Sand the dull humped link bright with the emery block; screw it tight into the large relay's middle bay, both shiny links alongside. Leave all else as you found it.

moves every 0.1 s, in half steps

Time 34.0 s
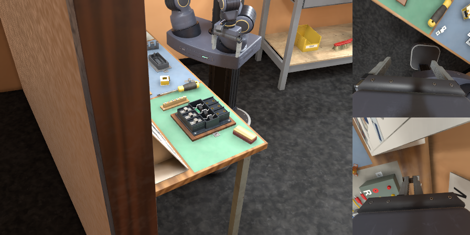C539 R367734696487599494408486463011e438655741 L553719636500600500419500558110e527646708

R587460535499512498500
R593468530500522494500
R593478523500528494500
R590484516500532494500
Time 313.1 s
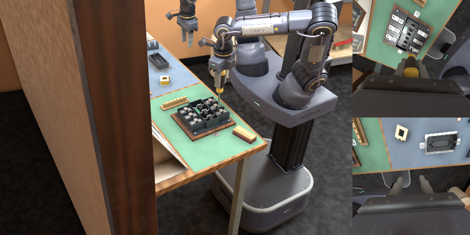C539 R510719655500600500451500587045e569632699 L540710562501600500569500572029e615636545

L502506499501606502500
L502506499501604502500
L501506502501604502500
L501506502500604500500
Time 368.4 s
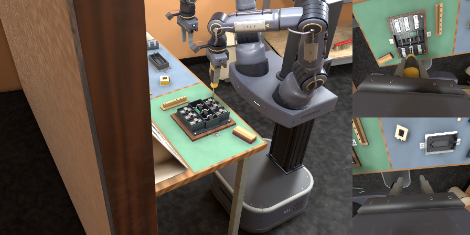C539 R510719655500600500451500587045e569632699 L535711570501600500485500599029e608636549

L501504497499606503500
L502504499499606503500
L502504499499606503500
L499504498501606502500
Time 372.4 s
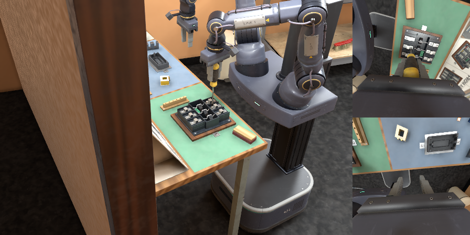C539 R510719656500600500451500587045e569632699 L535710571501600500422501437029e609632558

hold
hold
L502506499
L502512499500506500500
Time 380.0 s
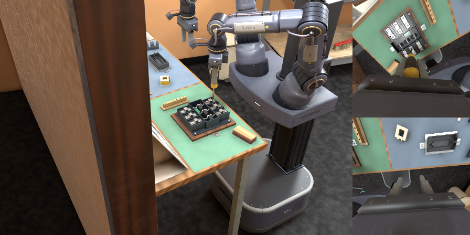C539 R510719655500600500451500587045e569632699 L535711570501600500525500597029e608637547

L501506497499606503500
L501504497501604502500
L500506500501606502500e494516474
L500506500499606503500
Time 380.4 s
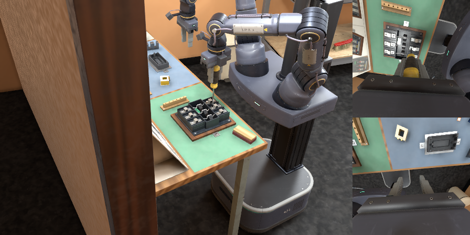C539 R510719655500600500451500587045e569632699 L535711570501600500587499549029e607640542

L500506500501604502500
L500504500501604502500
L501506502501604502500
L501506502501606502500
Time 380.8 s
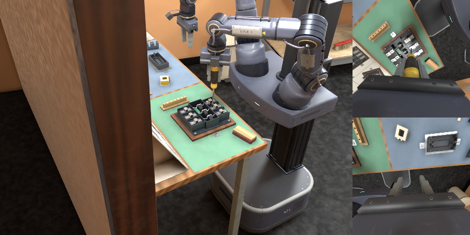C539 R510719655500600500451500587045e569632699 L535711570501600500596499473029e605643538

L501506502501606502500e489522472
L501504502501600502500
L503498501501562502500
L503490501501514502500
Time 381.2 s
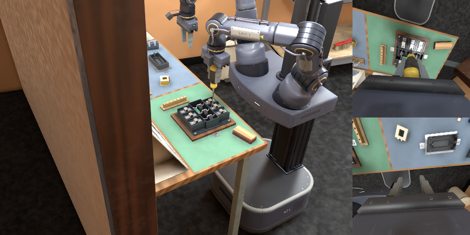C539 R510719655500600500451500587045e569632699 L535711570500600500560500420029e604646534

L503490501501460502500
L503494501500418500500
L503498501500400500500
L502498499500396500500
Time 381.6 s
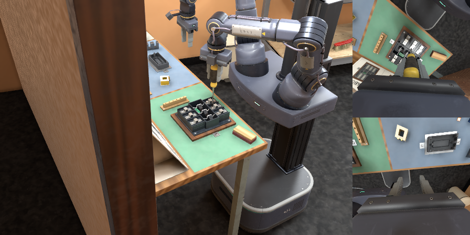C539 R510719655500600500451500587045e569632699 L535710570500600500591500459029e606643537

L504498499500396500500
L504498499500396500500e507488517
L504498500500396500500
L503498501500394500500
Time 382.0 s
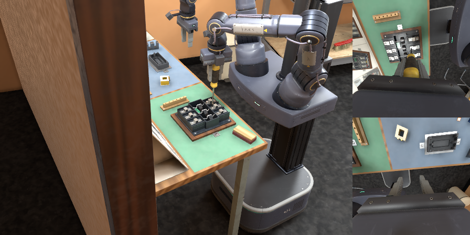C539 R510719655500600500451500587045e569632699 L535710570500600500593500538029e607640542

L503498501500398500500
L503498501500396500500
L503498501500394500500
L503498501500396500500
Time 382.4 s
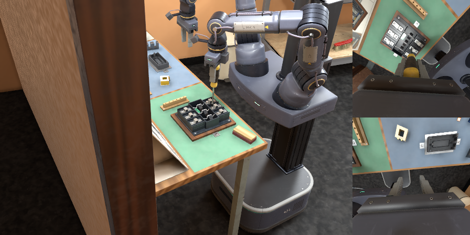C539 R510719655500600500451500587045e569632699 L535710570500600500538500592029e608637546

L503498501500396500500
L503498501500394500500
L503498501500396500500e502494510
L503498501500398500500
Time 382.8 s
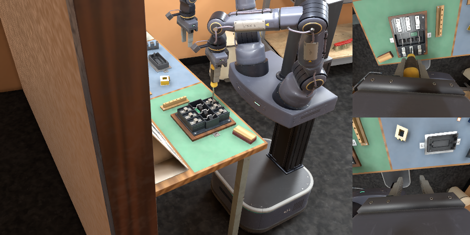C539 R510719655500600500451500587045e569632699 L535710570500600500462500592029e609635550

L503500501500394500500
L501500502500396500500
L501498502498396501500
L501498502498398501500
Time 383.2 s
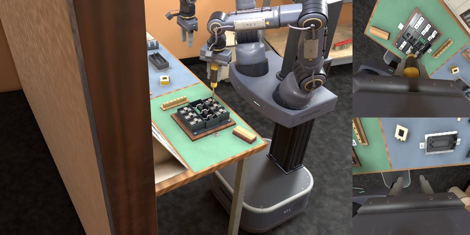C539 R510719655500600500451500587045e569632699 L535710571501600500407501537029e609634553

L503498501501396502500
L502498499501396502500
L500498500500396500500
L500498500500404500500
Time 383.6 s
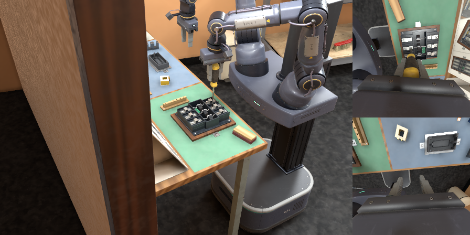C539 R510719655500600500451500587045e569632699 L535710571500600500409500459029e609632557

L502498499500440500500
L502498499
hold
L503498501500500500500
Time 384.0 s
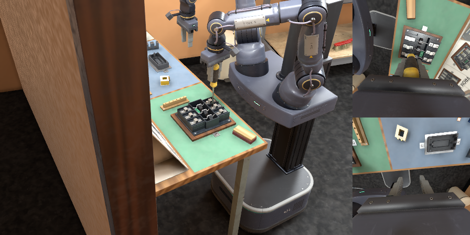C539 R510719655500600500451500587045e569632699 L535710571501600500423501436029e609632558

hold
L503500501
L502506499
L502512499500506500500
L504510500500544500500
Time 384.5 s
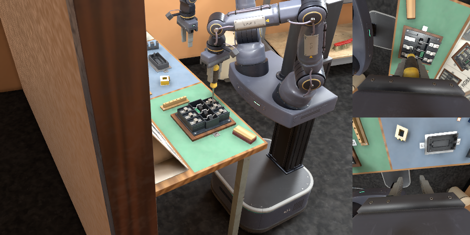C539 R510719655500600500451500587045e569632699 L535711571501600500422501438029e609632558

L504504500500584500500e499508481
L504506499500602500500
L504504499500604500500
L504506499500606500500
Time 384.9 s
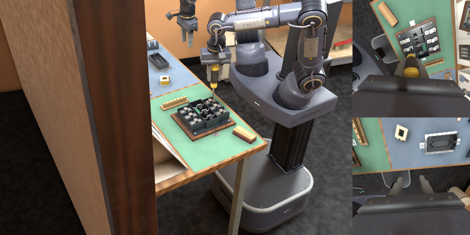C539 R510719656500600500451500587045e569632699 L535711571500600500400500503029e609634555

L504506499500604500500
L503506497500606500500
L503506497500606500500
L503506497500606500500
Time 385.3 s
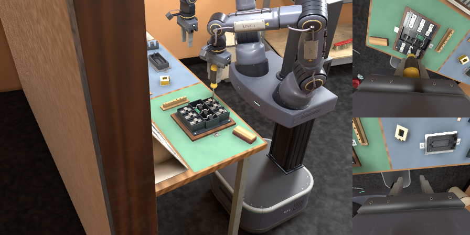C539 R510719656500600500451500587045e569632699 L535711571501600500432500573029e609635551

L503506497499606503500
L503506497499608503500
L501506497498606501500e495512476
L499506498498604501500
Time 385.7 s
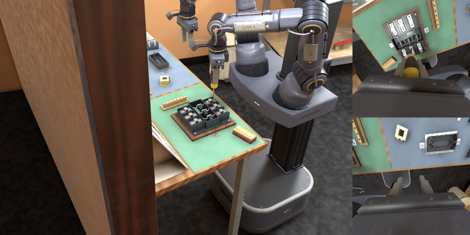C539 R510719656500600500451500587045e569632699 L535711571500600500505500600029e608637547

L501506497501604502500
L501506497501606502500
L499506498501604502500
L500506500501608502500
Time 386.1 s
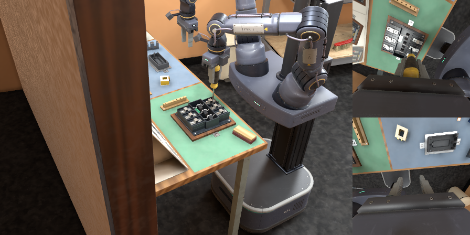C539 R510719655500600500451500587045e569632699 L535711570501600500575499566029e607639543

L500506500501606502500
L500506500501604502500
L500506500501606502500e492520473
L501506502501604502500
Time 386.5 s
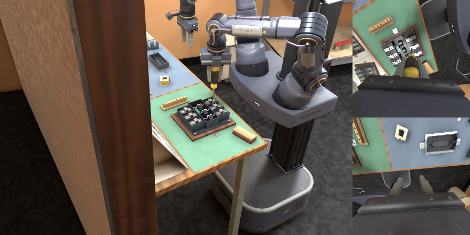C539 R510719655500600500451500587045e569632699 L535711570501600500600499492029e606642539

L501506502501604502500
L501506502503606501500
L501504502503598501500
L503498501503560501500
